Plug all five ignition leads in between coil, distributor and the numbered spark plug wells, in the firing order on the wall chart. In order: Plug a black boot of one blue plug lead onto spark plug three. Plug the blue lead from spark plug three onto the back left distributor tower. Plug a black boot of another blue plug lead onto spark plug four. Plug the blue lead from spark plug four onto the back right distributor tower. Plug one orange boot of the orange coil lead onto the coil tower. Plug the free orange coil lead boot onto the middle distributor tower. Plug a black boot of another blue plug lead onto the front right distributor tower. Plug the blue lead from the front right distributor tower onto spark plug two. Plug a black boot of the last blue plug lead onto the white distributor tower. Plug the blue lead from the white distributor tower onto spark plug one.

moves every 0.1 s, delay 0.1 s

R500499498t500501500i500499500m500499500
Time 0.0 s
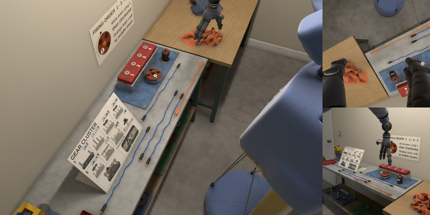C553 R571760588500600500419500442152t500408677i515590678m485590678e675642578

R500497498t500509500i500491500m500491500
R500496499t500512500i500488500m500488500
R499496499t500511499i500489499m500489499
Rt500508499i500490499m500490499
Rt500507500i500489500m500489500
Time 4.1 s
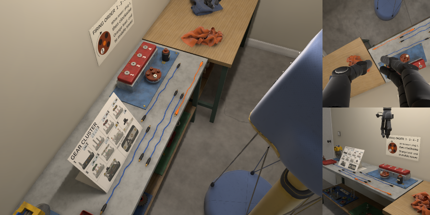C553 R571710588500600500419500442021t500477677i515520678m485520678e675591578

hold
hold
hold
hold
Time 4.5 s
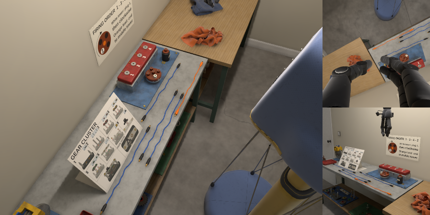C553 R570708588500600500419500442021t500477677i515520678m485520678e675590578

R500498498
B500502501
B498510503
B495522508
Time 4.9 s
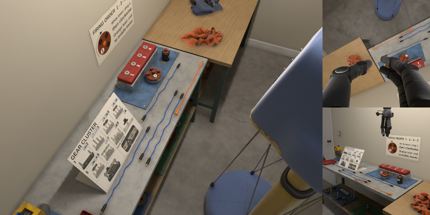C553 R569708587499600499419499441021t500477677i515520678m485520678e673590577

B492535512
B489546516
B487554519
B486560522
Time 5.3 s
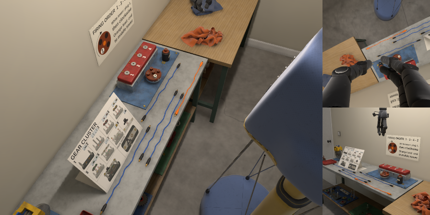C553 R548708568500600500422500438021t500477677i515520678m485520678e653590564

B485564523
B485564523
B486561522
B488554520
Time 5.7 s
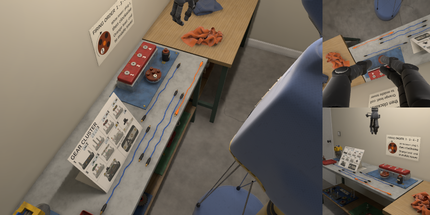C553 R524708545500600500425500433021t500477677i515520678m485520678e633590549

B490546517
B492535513
B495523508
hold
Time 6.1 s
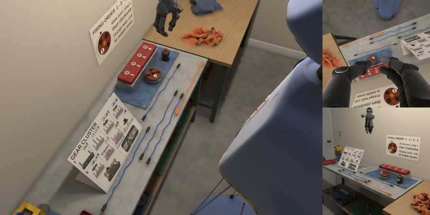C553 R506708525500600500428500430021t500477677i515521678m485521678e613590533

hold
hold
hold
hold
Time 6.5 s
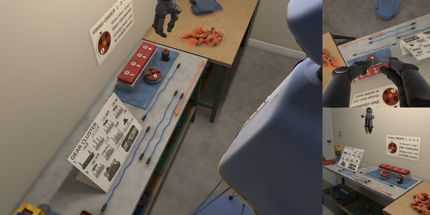C553 R505709526500600499428499430021t500477677i515521678m485521678e610590531

hold
hold
hold
hold
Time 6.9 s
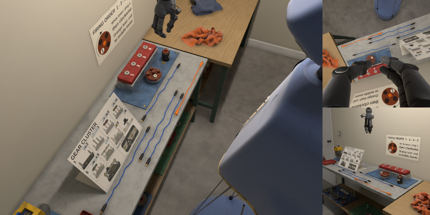C553 R504708524500600500429500430021t500477677i515521678m485521678e610590531

hold
R500500499
R500504501499500499500
R500510505497501497500
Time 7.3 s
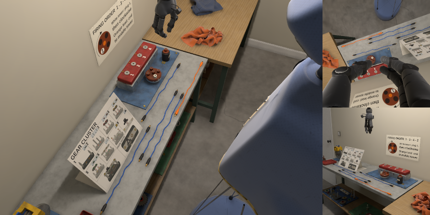C553 R505709525500600499428500430021t500477677i515521678m485521678e610590531

R501520513494502495500
R501530520491504493500
R503539527488506491500e472532506
R504544531487507491500e467536505
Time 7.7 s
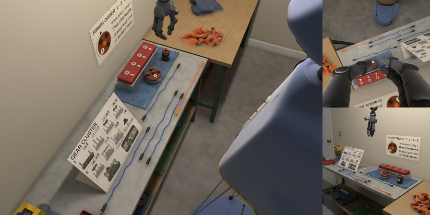C553 R506719532508599489426498433021t500477677i515521678m485521678e605596533

R506546532487509492500e467542505
R507546531487511492500e467545503
R508545530487513494500e468547502
R508545530488514495500
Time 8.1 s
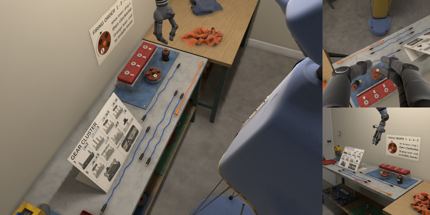C553 R508741547517592464415495447021t500477677i515521678m485521678e589617535

R510545531489515496500
R510546530490516497500e468550495
R510546529492517498500e475550496
R510545528495518499500
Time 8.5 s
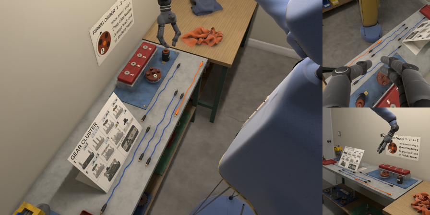C553 R512760560511584447405493469021t500477677i515521678m485521678e579636534

R512546528497519499500
R514546527499519500500
R513546525503519500500
R513544523506518499500
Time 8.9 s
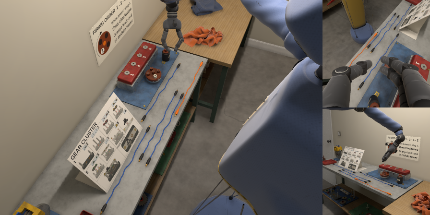C553 R516777571499582443401493492021t500477677i515521678m485521678e580653535

R513542520509518498500
R512539518512517498500
R512537517515517497500
R510535516517516495500
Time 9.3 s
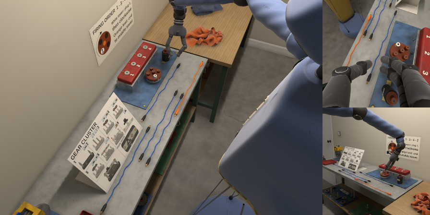C553 R521796580489589455401496516021t500477677i515521678m485521678e595668540

R509535515520515493500
R507533514521514492500
R506529513521513492500
R505524510519511492500
